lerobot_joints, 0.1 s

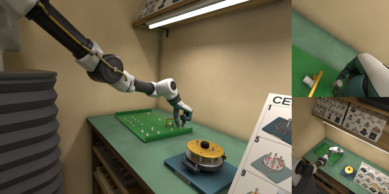R joints 46 0 31 -21 -44 35, 666 -274 36, 0 0 -100, 91 -41 0, 3, tips 15 33 124, 16 60 126, 6 43 74, -10 40 66, -22 39 60. Torso joints 426. Base. Camera -58 -657 323, 74 64 -19, 66 -75 4
{"j1.pos": 46.2, "j2.pos": 0.3, "j3.pos": 30.7, "j4.pos": -20.7, "j5.pos": -44.0, "j6.pos": 34.9, "grip.pos": 3, "thumb_x.pos": 15.0, "thumb_y.pos": 33.3, "thumb_z.pos": 124.4, "index_x.pos": 15.6, "index_y.pos": 59.8, "index_z.pos": 125.7, "middle_x.pos": 5.9, "middle_y.pos": 43.4, "middle_z.pos": 74.0, "ring_x.pos": -10.2, "ring_y.pos": 40.4, "ring_z.pos": 66.0, "little_x.pos": -21.7, "little_y.pos": 39.3, "little_z.pos": 59.5, "t1.pos": 426.2, "forward.pos": 0.0, "left.pos": 0.0, "turn_left.pos": 0.0}

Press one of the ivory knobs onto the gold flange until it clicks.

{"j1.pos": 46.2, "j2.pos": 0.3, "j3.pos": 30.7, "j4.pos": -20.7, "j5.pos": -44.0, "j6.pos": 34.9, "grip.pos": 0, "thumb_x.pos": 15.0, "thumb_y.pos": 34.3, "thumb_z.pos": 124.4, "index_x.pos": 15.5, "index_y.pos": 57.8, "index_z.pos": 125.7, "middle_x.pos": 5.8, "middle_y.pos": 43.4, "middle_z.pos": 74.1, "ring_x.pos": -10.2, "ring_y.pos": 40.6, "ring_z.pos": 66.0, "little_x.pos": -21.5, "little_y.pos": 39.4, "little_z.pos": 59.6, "t1.pos": 426.2, "forward.pos": 0.0, "left.pos": 0.0, "turn_left.pos": 0.0}
